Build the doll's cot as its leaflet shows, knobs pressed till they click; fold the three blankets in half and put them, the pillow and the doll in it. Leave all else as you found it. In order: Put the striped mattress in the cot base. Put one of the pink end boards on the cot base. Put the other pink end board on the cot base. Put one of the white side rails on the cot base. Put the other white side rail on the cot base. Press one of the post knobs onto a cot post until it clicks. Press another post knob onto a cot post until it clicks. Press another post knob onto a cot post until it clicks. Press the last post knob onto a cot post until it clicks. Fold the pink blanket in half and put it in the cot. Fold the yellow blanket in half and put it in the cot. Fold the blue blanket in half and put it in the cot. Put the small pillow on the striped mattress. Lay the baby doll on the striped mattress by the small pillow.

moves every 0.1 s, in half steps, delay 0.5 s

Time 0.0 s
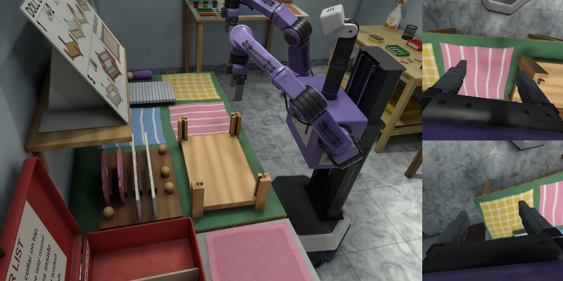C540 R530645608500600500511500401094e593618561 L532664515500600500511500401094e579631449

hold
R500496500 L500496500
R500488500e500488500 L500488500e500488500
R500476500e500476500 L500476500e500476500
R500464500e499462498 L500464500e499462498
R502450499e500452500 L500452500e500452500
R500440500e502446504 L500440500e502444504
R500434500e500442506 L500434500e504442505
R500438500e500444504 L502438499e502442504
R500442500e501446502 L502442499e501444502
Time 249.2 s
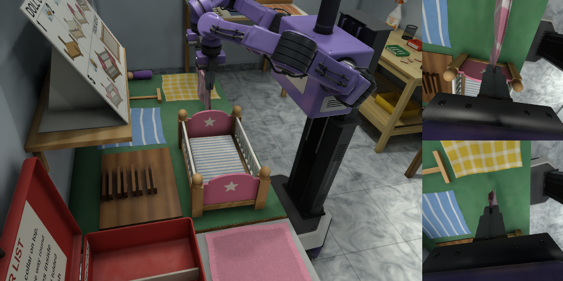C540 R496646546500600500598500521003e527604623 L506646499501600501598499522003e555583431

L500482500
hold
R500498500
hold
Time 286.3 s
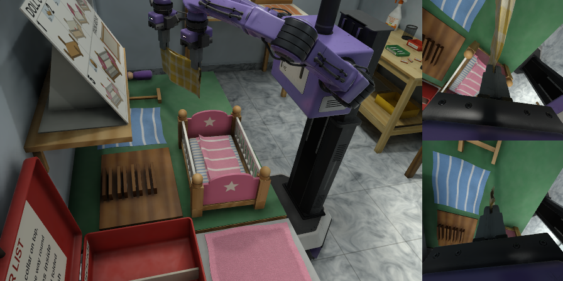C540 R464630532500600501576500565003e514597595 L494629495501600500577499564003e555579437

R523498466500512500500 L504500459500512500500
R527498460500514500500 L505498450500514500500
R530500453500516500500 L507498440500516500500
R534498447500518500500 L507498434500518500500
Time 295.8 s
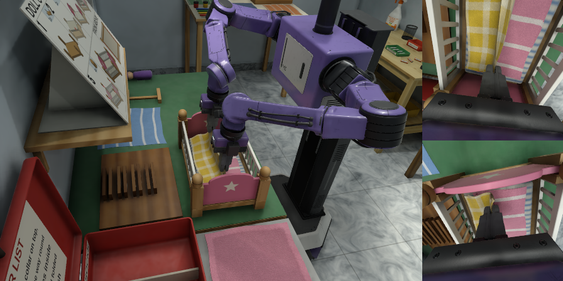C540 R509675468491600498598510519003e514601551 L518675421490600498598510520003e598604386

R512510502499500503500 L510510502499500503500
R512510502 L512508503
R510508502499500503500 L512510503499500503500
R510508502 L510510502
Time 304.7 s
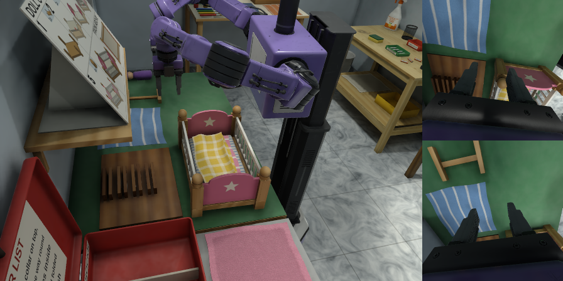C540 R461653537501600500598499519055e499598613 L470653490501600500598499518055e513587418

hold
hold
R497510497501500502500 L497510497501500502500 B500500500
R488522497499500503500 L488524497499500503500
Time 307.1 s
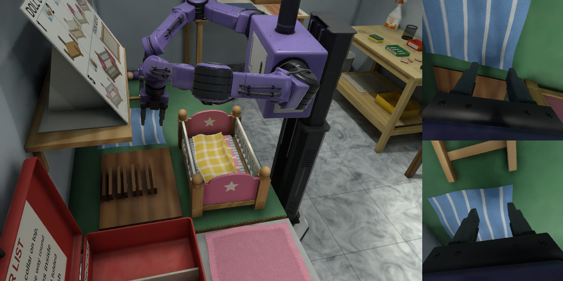C540 R446683533487599498597514519055e492613607 L455683486487599497597514520055e506601421

R478526494 L479526496
R469534494e491524484 L470534495
R465540493499498498500 L465540493
R465542493 L464542491
R464540491 L464538491501500497500
R465538493499500498500 L465538493
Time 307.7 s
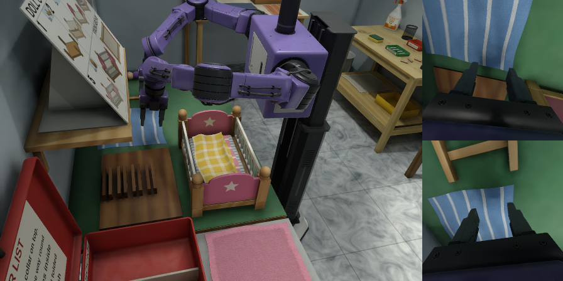C540 R444685532487599498597514519055e491614606 L453685485487599497597514520055e505603421

R465534493500500496500 L465534493502500495500
R465530493501500493500 L465530493501500493500
R466524491501500493500 L466524492501500493500
R466520492501500491500 L466522492502500490500
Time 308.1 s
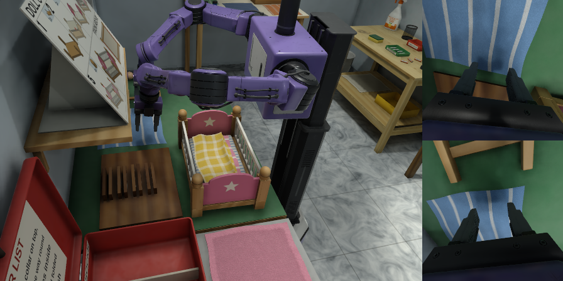C540 R439691531488599498597513520055e489618602 L448691484487599497597513520055e503608424

R469518494502500490500 L468518492502500490500
R472516495502500488500 L472516495502500488500
R478512494502500490500 L479512496502500490500
R485508495501500493500 L484508498503500492500
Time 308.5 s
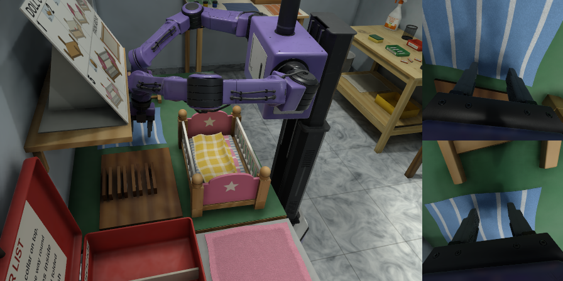C540 R433697530491600498598510520055e487622596 L442697483491600498598510520055e501613428

R492504497 L491504499
R497502499501500497500
hold
hold
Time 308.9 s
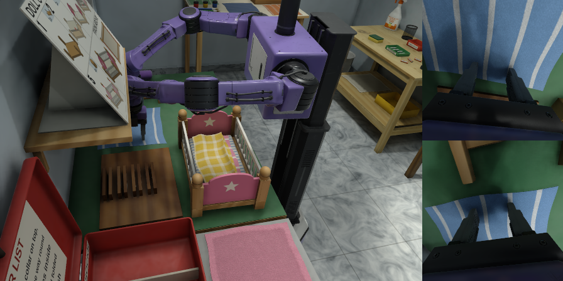C540 R428700529497600499598503520055e485624589 L437700482497600499598503520055e499617433

hold
hold
R500502500 L500502500
R500504500 L500506500
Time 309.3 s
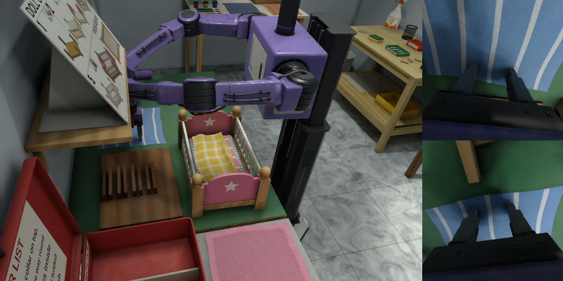C540 R426701529500600500598500520055e484625586 L435701482500600500598500520055e499618434

R500506500 L500508500
R500508500 L502508499
R500508500 L502508499
R500508500 L502508499
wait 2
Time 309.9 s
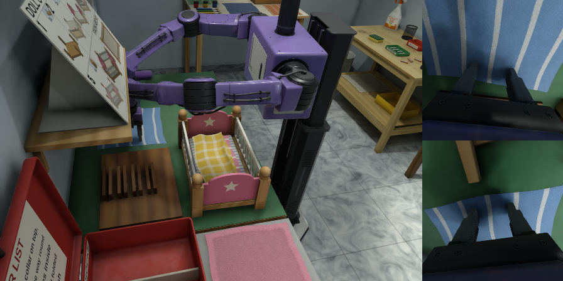C540 R426701529500600500598500520055e484625586 L435701482499600500598501520055e499619434

hold
hold
hold
R500504500500500500491 L500508500499500498492
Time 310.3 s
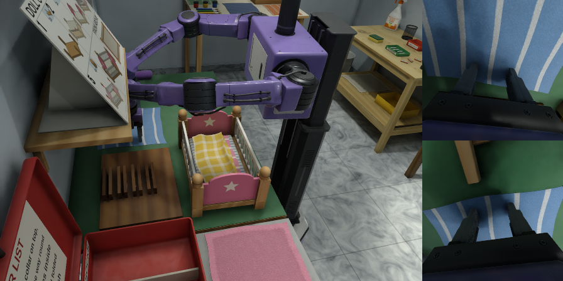C540 R426702529500600500598500520055e484625586 L435702482499600500598501520055e499619434

hold
R498506501500500500503 L499508498
hold
R498506501498500501492 L499508498500502500495
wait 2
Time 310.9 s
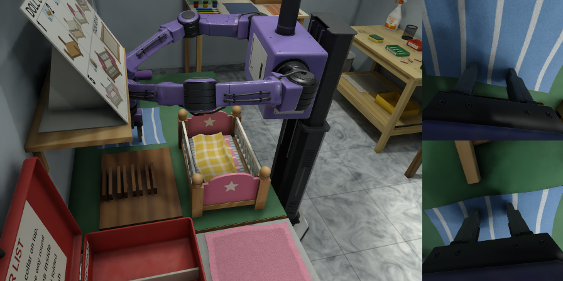C540 R427702529500600500598500520046e484625586 L435702482500600500598500520047e499619435

L500508500500500500500
R498506501500500500495 L500510500500500500493
hold
R498506501500500500494 L499508498500500500495
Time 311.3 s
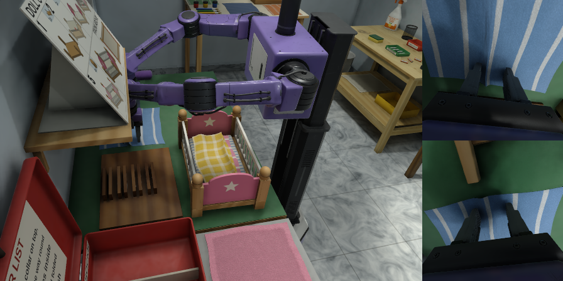C540 R427702529500600500598500520041e484625586 L435702482500600500598500520042e499619435

hold
R496508500500500500494 L497508499500500500493
hold
R497506499500500500494 L499508498500500500494
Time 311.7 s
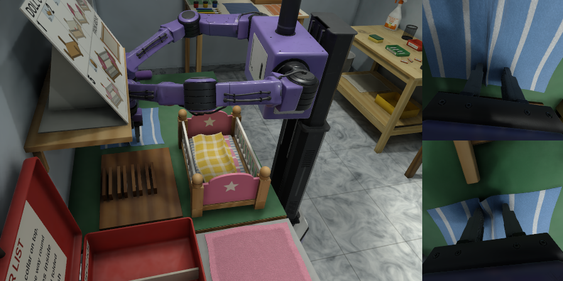C540 R427702529500600499598500520036e484625586 L435702482500600500598500520036e499619435

hold
R498506501500500500493 L500510500500500500494
hold
R498508501500500500496 L499508498500500500495
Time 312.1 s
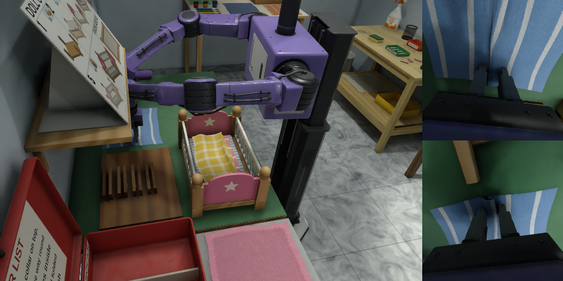C540 R427702529500600500598500520025e484625586 L435702482500600500598500520025e499619435

hold
R498506501500500500494 L497508499500500500495
R498508501500500500494
R499508503500500500495 L497510499
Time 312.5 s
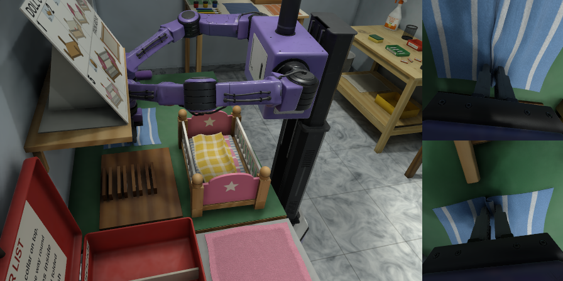C540 R427702529500600500598500520013e484625586 L436702482499600500598501520014e499619434

R499508503500502500495
R499508503
L499508498500502500490
hold
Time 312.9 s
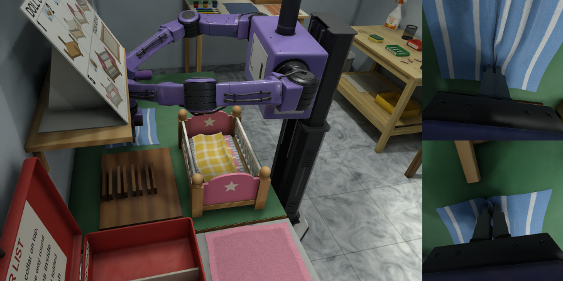C540 R426702529499600499598501520009e484625586 L436702482499600500598501520003e499619434

hold
hold
hold
hold
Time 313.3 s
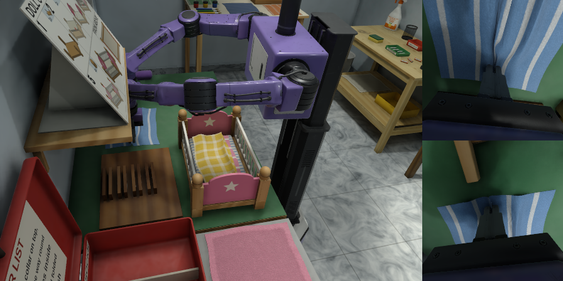C540 R427702528499600499598501520002e484625586 L436702482499600500598501520003e499619434

L497510499
hold
hold
L499508498
R499508503
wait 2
L497510499
hold
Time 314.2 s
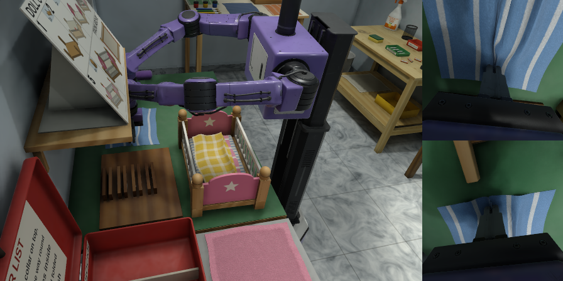C540 R426702528499600499598501520002e484625586 L436702482499600500598501519003e499619434

L497508499
hold
hold
hold
L499510498
hold
hold
L497508499
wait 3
L499510498
hold
hold
L497508499
hold
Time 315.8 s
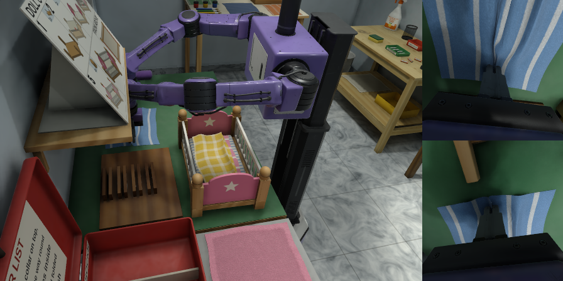C540 R427702528499600499598501520002e484625586 L436702482499600500598501519003e499619434

hold
hold
L499510498
hold
hold
L497508499
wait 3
L499510498
hold
hold
L497508499
hold
hold
L499510498
hold
hold
L497508499
hold
hold
R499504503 L499504498498500501500
R500498504501500502500 L502498499497500503500
R502490504500500506500 L502490499497498508500
R504482505500500511500 L504482500496498510500
R509474505499500513500 L509474501497498512500
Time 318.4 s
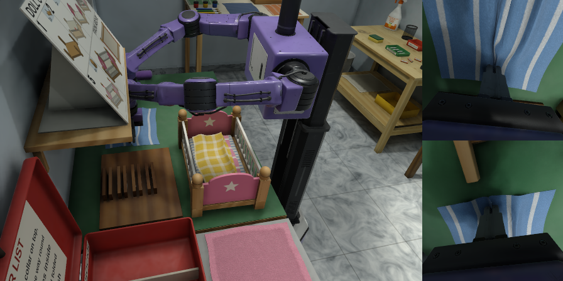C540 R427702528499600499598501520002e484625586 L436702482499600500598501519003e499619434

R513468505497500514500 L513470501497500514500
R518468506497500514500 L518468501497500514500
R519466505497500514500 L519466503497500514500
R521466504497500514500 L521466504497500514500
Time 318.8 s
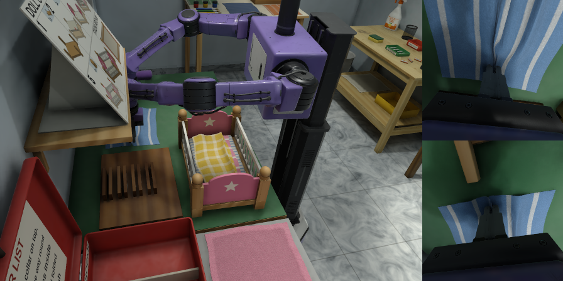C540 R427701529496600499598504520002e484624588 L436701482496600499598504520003e499617433

R521464504497500514500 L524464505495500515500
R522464506499500513500 L524464505497500512500
R522464506498500512500 L524464505497500512500
R525462507499500509500 L524464505
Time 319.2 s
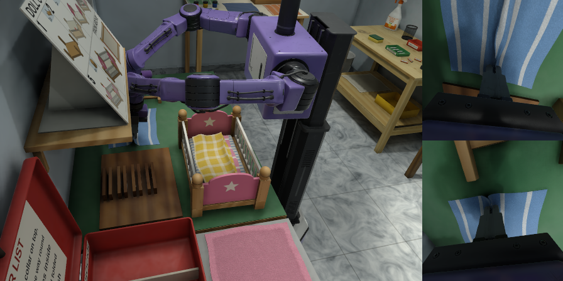C540 R430695529487599497597513520002e486619594 L439695483487599497597514520003e501612428

R526462506e511486526 L526460504498500505500
R526458506e514482527 L526458506
R528460505 L528458505
R529458507501500497500 L531460506499500498500
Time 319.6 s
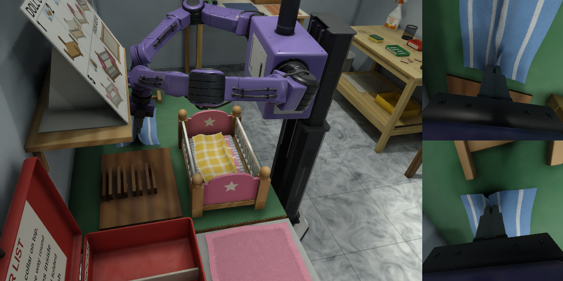C540 R433689530480598496596520519002e488615600 L442689483480598496596521519003e503606425

R528458505 L530456505501500497500
R529456507500500496500 L528456505500500496500
R529456507 L528456505
R529454507500500496500 L529454507500500496500
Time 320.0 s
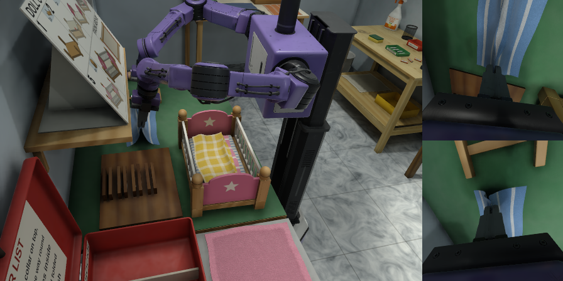C540 R438682531478597496595523519002e491612604 L447682485477597495595523519003e505601423

R529452507502500495500e513478514 L529452507500500496500
R528448505503500492500e510478509 L531448506501500493500
R530446505503500492500 L530446505501500491500
R528444505502500490500 L528444505502500490500
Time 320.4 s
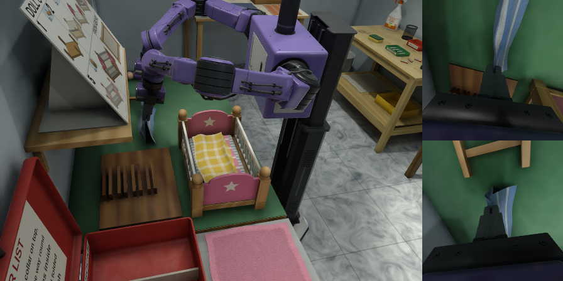C540 R442675532479598496596521519002e493607607 L451675485479598495596521519003e507597421

R529444507502500490500 L531444506502500490500
R529444507502500490500 L531444506502500490500
R529442507502500490500 L529444507502500490500
R528442505502500490500e509476501 L526442506501500491500
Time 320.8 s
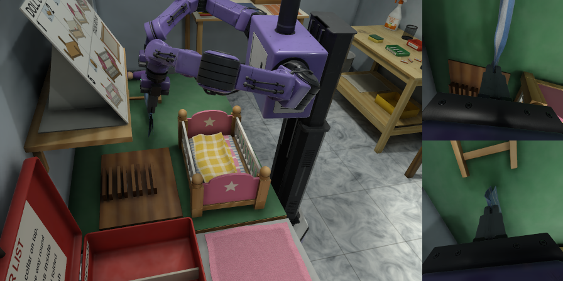C540 R447667533483598497596518520002e495604609 L456667486482598496596518519003e510592420

R526442504502500490500 L526442504501500491500
R523442503503500492500 L522440506501500491500
R519440505501500493500 L519440505501500491500
R517438504501500493500 L517438504501500493500
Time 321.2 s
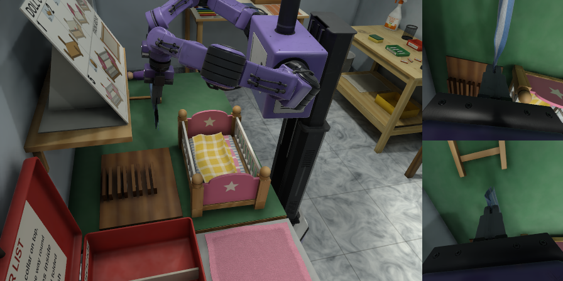C540 R452657534488599498597512520002e497598610 L461658487488599497597513519003e512588419

R514436503501500493500 L514438503501500493500
R512438502501500493500 L514436503501500493500
R512438502501500493500 L512438503501500493500
R512438502501500493500e509474490 L512436503501500493500
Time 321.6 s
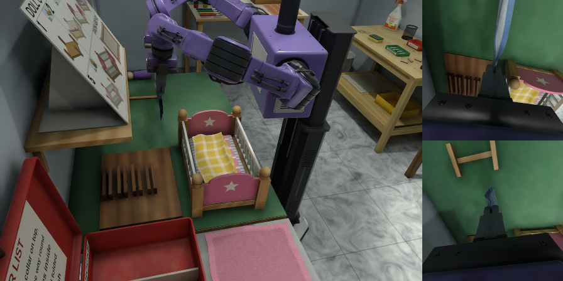C540 R456646535493600499598507520002e499594610 L465647488493600498598507520003e514584419

R514438503501500493500e509474490 L512440503
R512446502502500495500e507478491 L512446502502500495500
R510458502 L510460502
R504476500501500497500 L504474500
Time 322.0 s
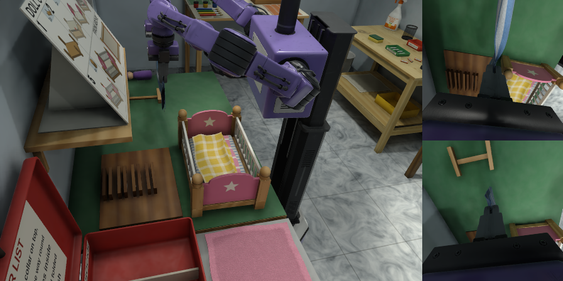C540 R458637535497600499598503520002e501588609 L467637489497600499598504520003e517580420

L503488501499500498500
L500496500
hold
hold
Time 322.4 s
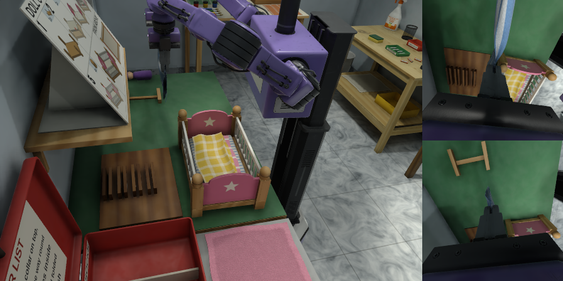C540 R460628535500600500598500520002e502584607 L469628489499600500598501520003e519577421

hold
hold
hold
hold
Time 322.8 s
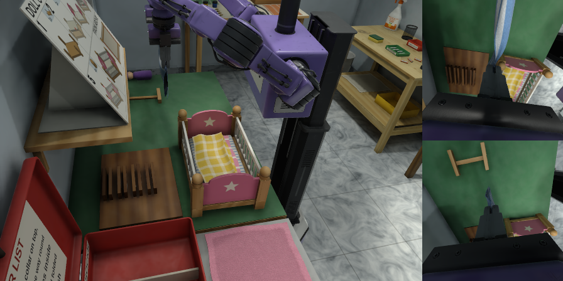C540 R460627535501600500598499520002e502584607 L469627489500600499598500520003e519576422

hold
hold
hold
B498500501
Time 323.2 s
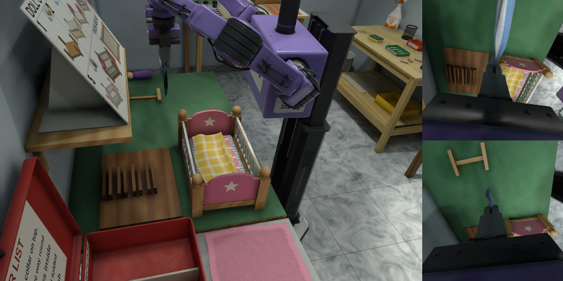C540 R460627535501600500598499520002e502584607 L469627489500600499598500520003e519576422

B490500506
B475500515
B460499525
R514492498 L514494498 B450499532
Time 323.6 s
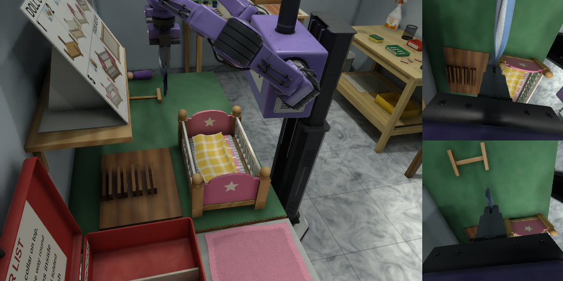C540 R460627535501600500598499520002e502584607 L469627489500600499598500520003e519576422

B447498533
B451499530
B461499523
B477500514
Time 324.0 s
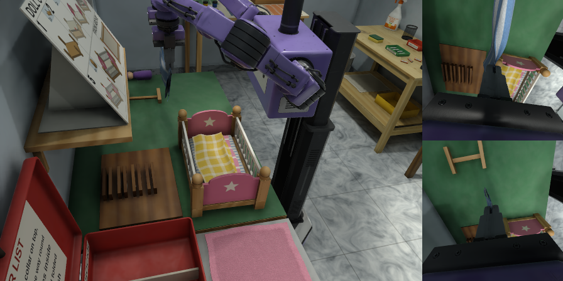C540 R470627531501600500597499525002e508584605 L482627485501600499597499525003e532576421

R490504502 L492504501
R491504499 L491504499
hold
hold
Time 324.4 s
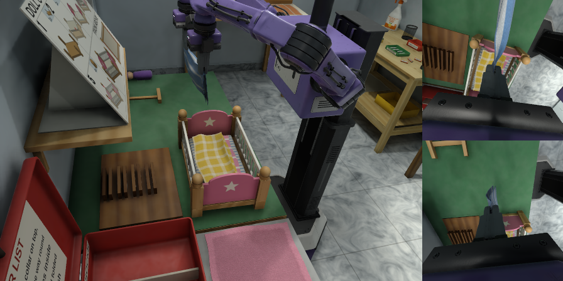C540 R489626525500600500595500532002e521584601 L504626480500600500595500532003e561576420

hold
hold
hold
hold
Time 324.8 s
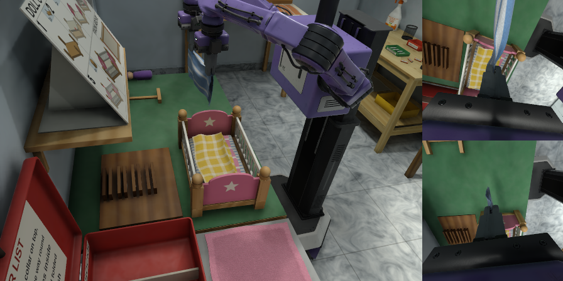C540 R489627524501600500594499533002e522584601 L504627480501600500594499533003e564576420

hold
hold
R506498498 L505498496
R509500492500502500500 L505500491500502500500
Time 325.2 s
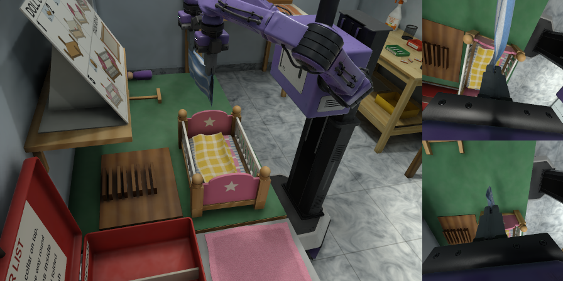C540 R490626525500600500594500533002e522584601 L505627480500600499594500533003e564576420

R513500486500504500500 L506500484500504500500
R520502481500506500500 L511502480500506500500
R527500476500508500500 L516500471500506500500
R531502472500508500500 L519500468500508500500
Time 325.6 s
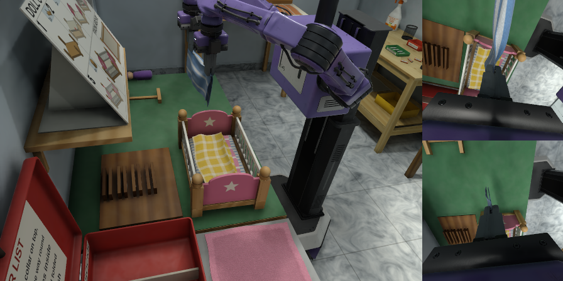C540 R490626524500600500594499533002e522584601 L506627480500600499594500533003e564576420

R537502465500510500500 L522502460500510500500
R540502461500510500500 L524502455500510500500
R542502456500510500500 L526502450500510500500
R543502453500510500500e499486468 L528502447502508499500
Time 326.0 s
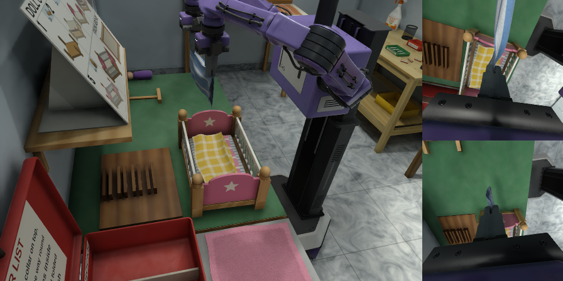C540 R493627522501600500595499530002e522582599 L507627477500600500595500530003e566576417

R544502449500508500500e498488464 L529502446501508497500
R541502448500508500500e496488460 L530502444499506498500
R538502445 L530502444499506498500
R537502443 L532502441
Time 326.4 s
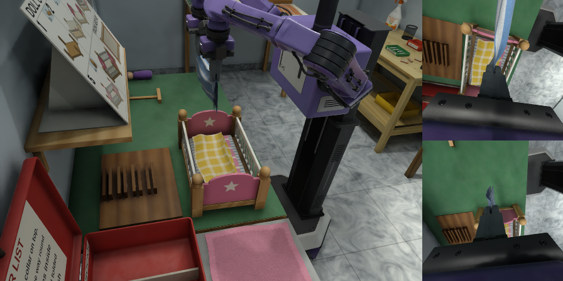C540 R499627515500600500597500525002e522579596 L511627470500600500597500525003e571577411

R537502439 L533502438500502500500
R536502437 L534502438
R534502438 L534502438
R534502438e503496445 L534502438
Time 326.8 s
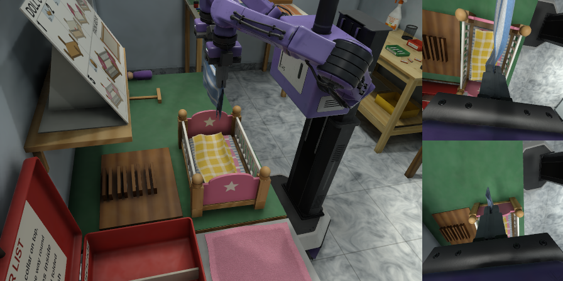C540 R506627507500600501598500520002e522577589 L515627461500600500598500521003e578579405

R533502438e503498445 L534502438
R533502438e504498442 L533502438
R533502438e506496443 L533502438
R533504438 L533504438
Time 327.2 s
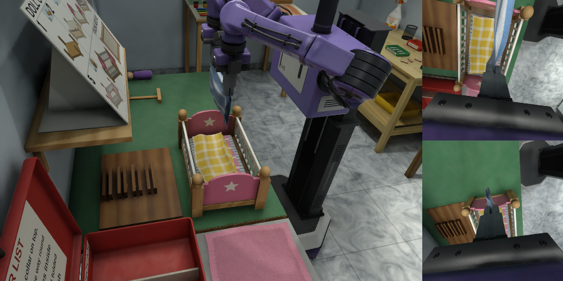C540 R512628496500600501598500520002e522574579 L521628450500600500598500520003e586581398

R532510443 L532508443
R530514448 L530514448
R527520456 L527520456
R526526463 L526526463
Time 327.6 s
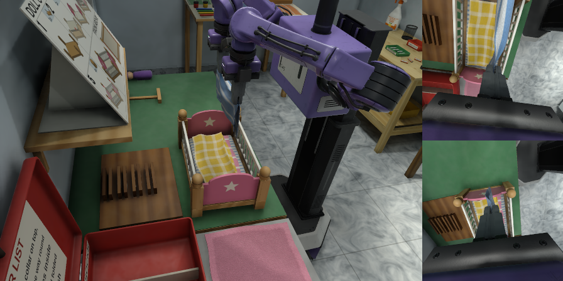C540 R517628486500600501598500520002e523574569 L526628440500600500598500520003e595585393

R522532469 L522532469
R520538476e494516476 L520536476
R516542482 L516542482
R514544487 L514544487
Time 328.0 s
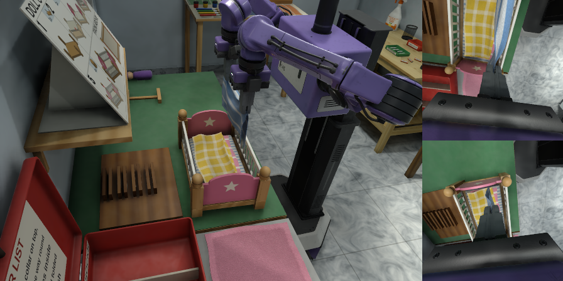C540 R522631476500600501598500520002e525573560 L532631430500600500598500520003e603590389

R510546493 L510546493
R509546496 L509546496
R507546497 L506544498
R504544500 L504544498
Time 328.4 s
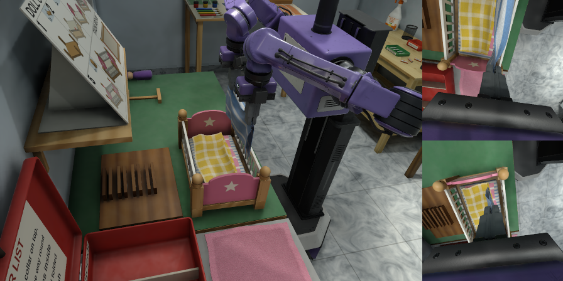C540 R526637472500600501598500520002e524575556 L535637426500600500598500520003e607596387

R503544501e488520498 L504544498
R503542501e487520499 L503542501
R500538500 L503538501
R500534500 L501534502
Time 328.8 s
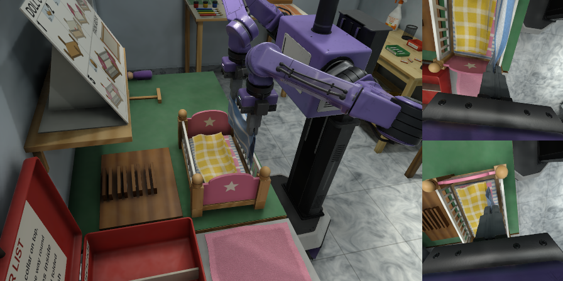C540 R527645471500600501598500520002e523578554 L536645425500600500598500520003e609600385

R500530500 L500530500
R501524502 L500524500
R501518502 L500518500
R503514501 L501514502
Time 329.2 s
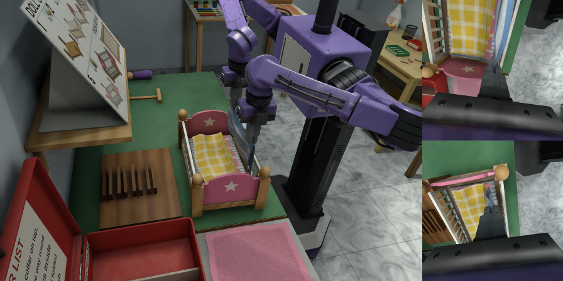C540 R527652471500600500598500520002e521581553 L537652425500600500598500520003e610603384

hold
hold
hold
hold
